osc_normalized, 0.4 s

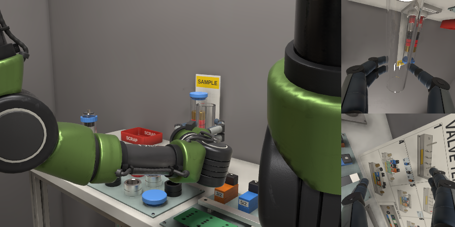R 618 -93 172, 72 10 -69, 69 -28 67, 126, tips 0 -75 146, 12 74 147, -12 74 147. L 653 174 133, 96 26 6, -26 97 0, 43, tips 0 30 145, 12 -31 146, -12 -31 146. Camera -72 -238 335, 80 57 -20, 58 -81 0

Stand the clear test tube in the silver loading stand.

[0.000, 0.000, 0.000, 0.000, 0.000, 0.000, -1.00, 0.000, 0.000, 0.000, 0.000, 0.000, 0.000, 0.000, 0.000, 0.000, 0.002, -0.005, -0.004, 0.000, 0.000, 0.000, 0.15, 0.000, 0.083, 0.011, 0.000, -0.079, 0.010, 0.000, -0.079, 0.009]
